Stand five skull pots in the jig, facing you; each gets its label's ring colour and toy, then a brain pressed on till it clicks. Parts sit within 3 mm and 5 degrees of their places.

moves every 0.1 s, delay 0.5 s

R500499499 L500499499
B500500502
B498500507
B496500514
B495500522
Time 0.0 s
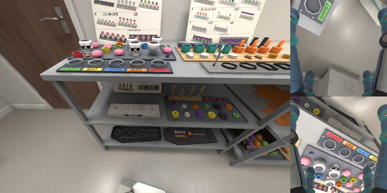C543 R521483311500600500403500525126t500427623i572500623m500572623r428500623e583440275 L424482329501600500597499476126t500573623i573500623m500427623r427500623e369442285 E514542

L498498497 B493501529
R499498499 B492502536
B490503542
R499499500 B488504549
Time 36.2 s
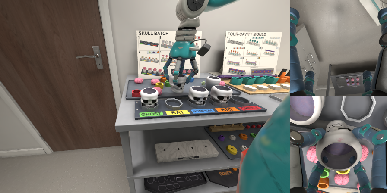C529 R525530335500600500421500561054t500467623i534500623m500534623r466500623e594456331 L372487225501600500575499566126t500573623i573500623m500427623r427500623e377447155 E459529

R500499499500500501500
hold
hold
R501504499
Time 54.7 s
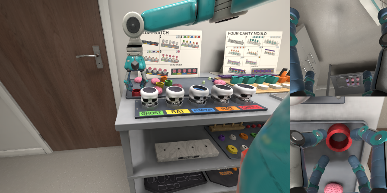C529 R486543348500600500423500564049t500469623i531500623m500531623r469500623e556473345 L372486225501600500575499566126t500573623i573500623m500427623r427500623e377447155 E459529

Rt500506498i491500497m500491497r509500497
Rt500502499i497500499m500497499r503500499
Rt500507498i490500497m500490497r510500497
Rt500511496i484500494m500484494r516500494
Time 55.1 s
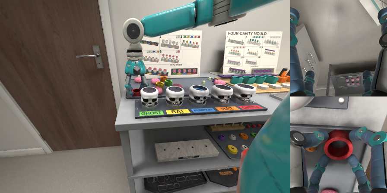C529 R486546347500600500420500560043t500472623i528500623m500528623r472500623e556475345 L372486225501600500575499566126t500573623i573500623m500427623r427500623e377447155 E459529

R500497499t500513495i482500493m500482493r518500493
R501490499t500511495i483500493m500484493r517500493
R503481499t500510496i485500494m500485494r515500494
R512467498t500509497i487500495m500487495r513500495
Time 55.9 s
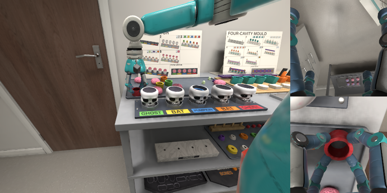C529 R487542347500600500420500560036t500475622i525500622m500525622r475500622e557473345 L372486225501600500575499566126t500573623i573500623m500427623r427500623e377447155 E459529

R562495491m500490496
R562499491t500507498i490500497
R563499492i490500496r510500496
R564499492
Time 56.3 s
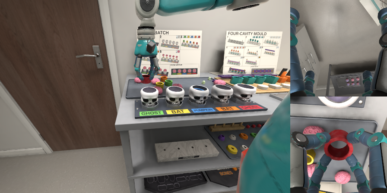C529 R500528346500600500420500560037t500475622i525500622m500525622r475500622e568465343 L372486225501600500575499566126t500573623i573500623m500427623r427500623e377447155 E459529

R564499492
R562499492t500506498i491500497m500491497r509500497
R563499492m500492497
R563499492t500505498i492500498m500493498r508500498
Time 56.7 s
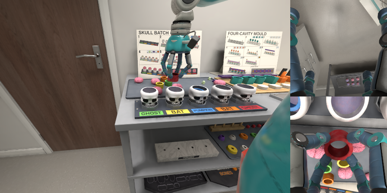C529 R527526342500600500420500560037t500475622i525500622m500525622r475500622e593456332 L372486225501600500575499566126t500573623i573500623m500427623r427500623e377447155 E459529

R563499492
R558498492
R552498493i493500497m500493498r507500497e508490464
R538499495t500504499i493500498m500494498e506496476
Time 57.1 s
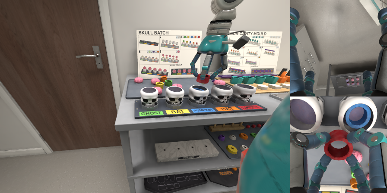C529 R554526338500600500420499560037t500475623i525500622m500525622r475500622e612445311 L372486225501600500575499566126t500573623i573500623m500427623r427500623e377447155 E459529

R524500497i494500498r506500498
R511499499
R503498500
hold
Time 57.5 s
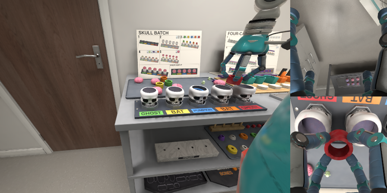C529 R581526335500600500420500560037t500475623i525500623m500525622r475500623e618436288 L372486225501600500575499566126t500573623i573500623m500427623r427500623e377447155 E459529

Rm500495498r506500498
R500500500t500503498i495500498r505500498
R500503499t500503499m500496499
R501507499
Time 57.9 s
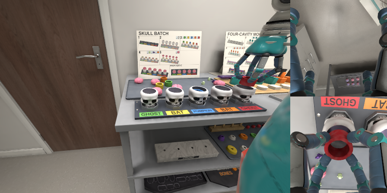C529 R589527334500600500420500560038t500475623i525500623m500525622r475500622e620435280 L372487225501600500575499566126t500573623i573500623m500427623r427500623e377447155 E459529

R500510499t500506498i491500497m500492497r509500497
R500510500t500508497i488500496m500489496r512500496
R500507500i489500496r511500496
R501504500t500505498i492500497m500492497r508500497
Rt500502499i497500499m500498499r503500499
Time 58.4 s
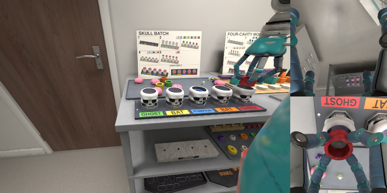C529 R590528334500600500420500560038t500474622i526500622m500525622r475500622e620435281 L372487225501600500575499566126t500573623i573500623m500427623r427500623e377447155 E459529

R500500500t500499500i501500500m500501500r499500500
Rt500498500i502500500m500502500r498500500
Rt500497500i503500500m500503500r497500500
Rt500497500
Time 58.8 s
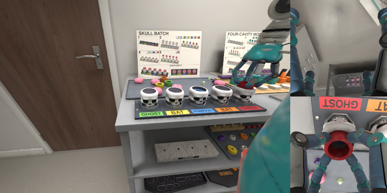C529 R590532334500600500420500560037t500475622i525500622m500525622r475500622e620436284 L372487225501600500575499566126t500573623i573500623m500427623r427500623e377447154 E459529

R501499499i502500500r498500500
Rt500498500i502500500m500502500r498500500
Ri502500501m500502501r498500501
R500498500t500499501r498500501
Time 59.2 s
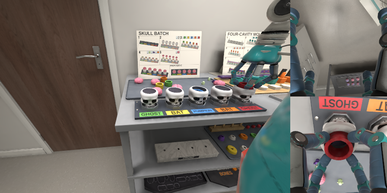C529 R590533334500600500420500560040t500473622i527500622m500527622r473500622e620436284 L372487225501600500575499566126t500573623i573500623m500427623r427500623e377447155 E459529

R497492502500499500500
R492487507500497500500i501500500m500501500
R479489516500494500500
R465495526500490500500
R453498535500486500500
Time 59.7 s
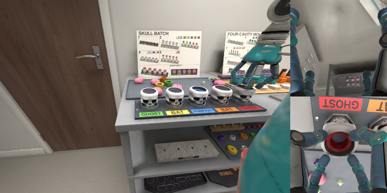C529 R590533334500600500420500560047t500470622i530500623m500530622r471500622e620436284 L372487225501600500575499566126t500573623i573500623m500427623r427500623e377447155 E459529

R448499540500484500500t500499500
R445499541500484500500
R445499540500484500500
R445499540500484500500
